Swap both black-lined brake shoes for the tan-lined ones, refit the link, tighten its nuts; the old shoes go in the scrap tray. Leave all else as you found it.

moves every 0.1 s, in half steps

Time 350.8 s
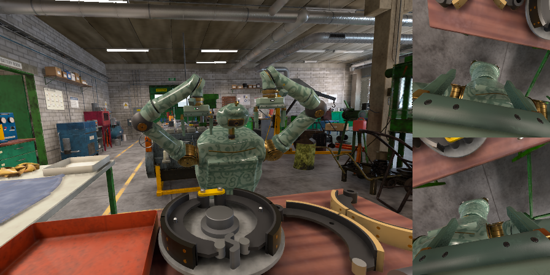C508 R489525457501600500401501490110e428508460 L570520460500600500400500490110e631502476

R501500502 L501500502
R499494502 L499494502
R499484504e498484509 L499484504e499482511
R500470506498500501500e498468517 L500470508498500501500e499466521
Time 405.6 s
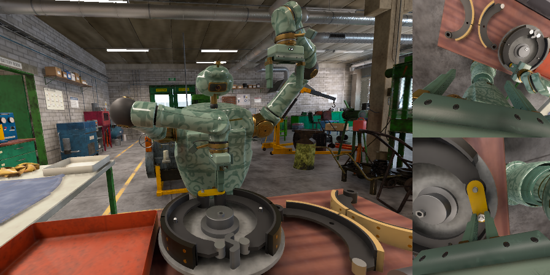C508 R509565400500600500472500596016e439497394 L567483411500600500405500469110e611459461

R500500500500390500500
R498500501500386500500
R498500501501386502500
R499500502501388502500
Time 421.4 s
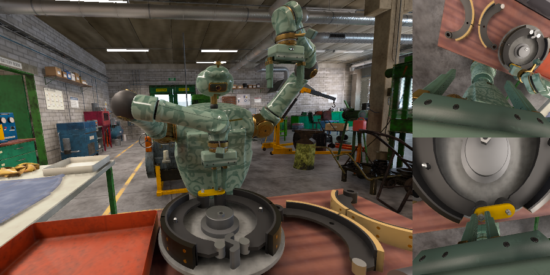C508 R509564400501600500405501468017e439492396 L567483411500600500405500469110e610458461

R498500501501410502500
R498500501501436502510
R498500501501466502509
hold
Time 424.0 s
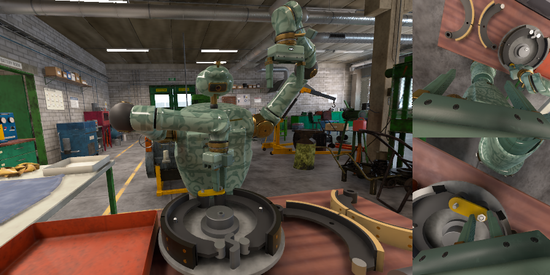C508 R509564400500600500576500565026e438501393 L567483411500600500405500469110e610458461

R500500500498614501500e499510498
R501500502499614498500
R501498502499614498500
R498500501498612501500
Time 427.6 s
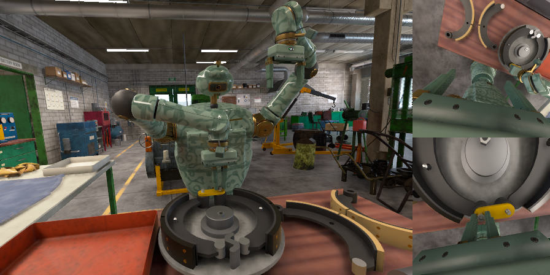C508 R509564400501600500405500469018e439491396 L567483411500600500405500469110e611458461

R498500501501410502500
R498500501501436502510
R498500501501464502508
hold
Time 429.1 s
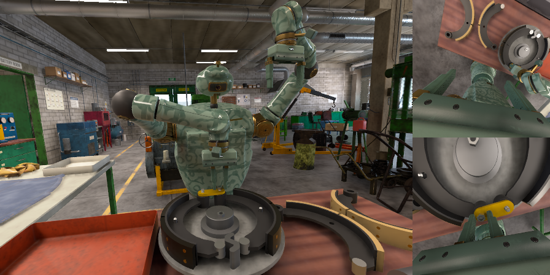C508 R509564400499600500400499502026e440492396 L567483411500600500405500469110e611458461

R501500502499614498500
R500500500498614499500
R500500500498612501500
R501498502500612500500
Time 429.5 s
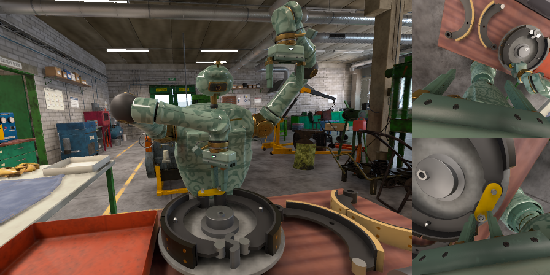C508 R509564400499600500435500576026e439495395 L567483411500600500405500469110e611458461

R501498502499614498500
R498500501498614499500
R498500501498614501500
R501498502500612500500
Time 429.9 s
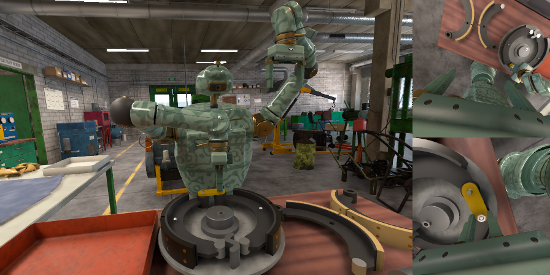C508 R509564400500600500513501599026e438498394 L567483411500600500405500469110e611458461

R501500502500612500500
R500500500500614500500
R500500500498614501500
R501498502498614501500e501508498
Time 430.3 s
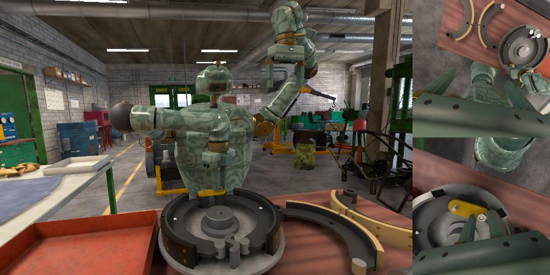C508 R509564400500600500582500557026e438502393 L567483411500600500405500469110e611458461

R501498502498612499500
R501498502499612498500
R499500502500614500500
R498500501500614500500
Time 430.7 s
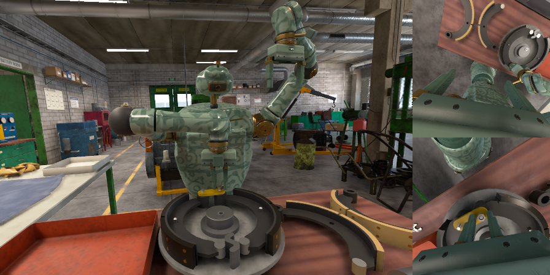C508 R509564400500600500597500477026e438505392 L567483411500600500405500469110e610458461

R500500500498614501500
R501500502500614500500
R501498502500608500500
R500498500500588500500
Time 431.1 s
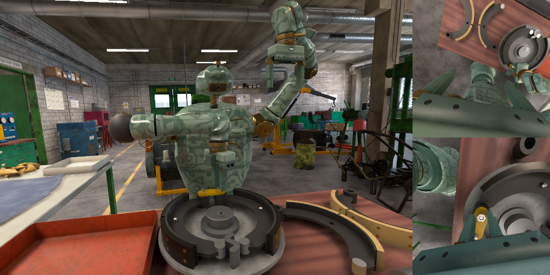C508 R509564400500600500549500413026e438510392 L567483411500600500405500469110e610458461

R500500500500564500474
R501500502500536500500
R501500502498506501500
R501500502500456500500
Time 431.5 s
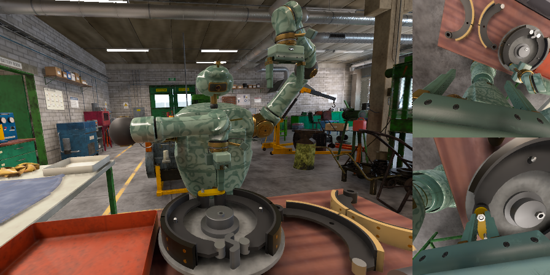C508 R509564400500600500522500402018e438512391 L567483411500600500405500469110e610458461

R501500502500410500500
R500500500500390500500
R498500501500386500500
R498500501500386500500
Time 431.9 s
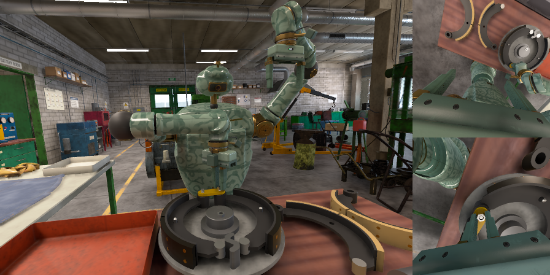C508 R509564400500600500582500442018e438507392 L567483411500600500405500469110e610458461

R498500501501388502500
R500500500500388500500
R500500500501386502500
R498500501501386502500
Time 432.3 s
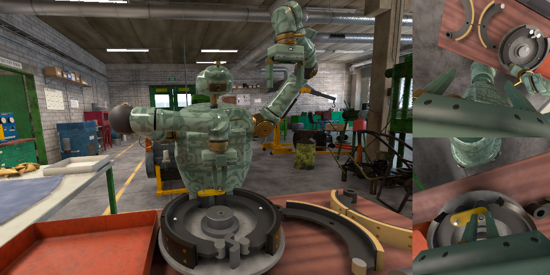C508 R509564400500600500598500522018e438502393 L567483411500600500405500469110e610458461

R498500501501386502500
R498500501501388502500
R498500501501388502500
R498500501501386502500
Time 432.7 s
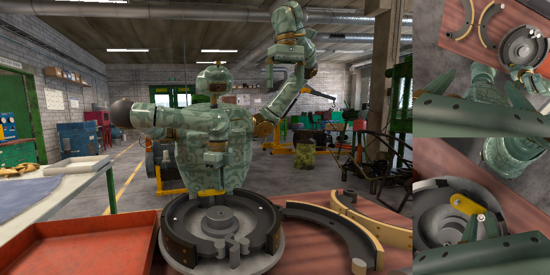C508 R509564400500600500549500587018e438499394 L567483411500600500405500469110e610458461

R498500501501386502500
R498500501501386502500
R498500501501388502500
R498500501501388502500
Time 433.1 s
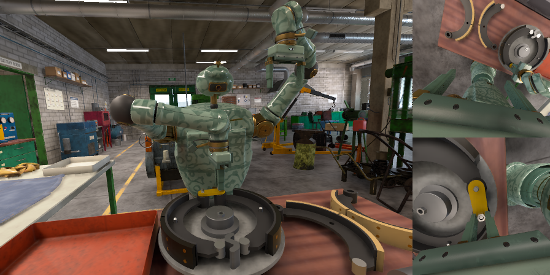C508 R509564400500600500468500595018e439495395 L567483411500600500405500469110e610458461

R498500501501386502500
R498500501501386502500
R498500501501386502500
R498500501501386502500
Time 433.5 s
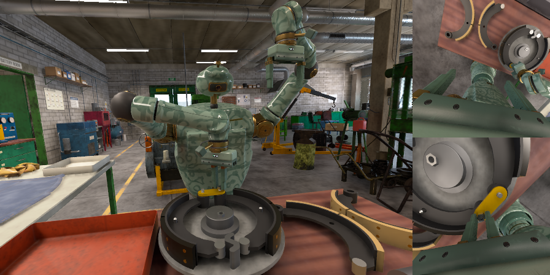C508 R509564400500600500408500540018e439493396 L567483411500600500405500469110e610458461

R498500501501388502500
R498500501501388502500
R498500501501390502500
R498500501501410502500
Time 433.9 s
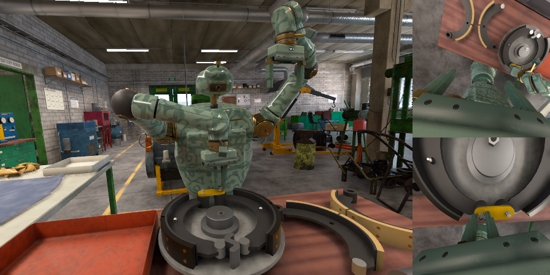C508 R509564400501600500409501460018e439491396 L567483411500600500405500469110e610458461

R498500501501436502510
R498500501501464502508
hold
hold
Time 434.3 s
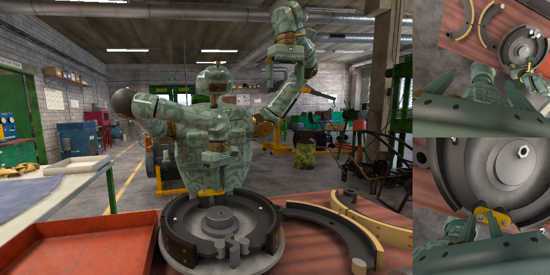C508 R509564400500600500425500433026e440490396 L567483411500600500405500469110e610458461

hold
hold
hold
R501498502498546501500
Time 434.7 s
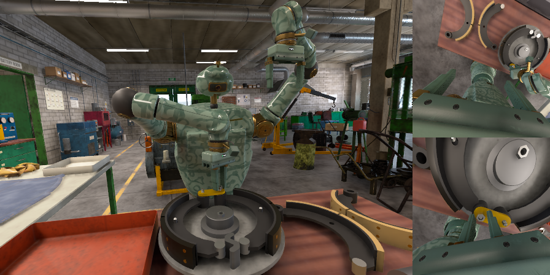C508 R509564400500600500423500436026e440490396 L567483411500600500405500469110e610458461

R501498502498592501500
R500500500500612500500
R500500500499614498500
R500500500498614499500
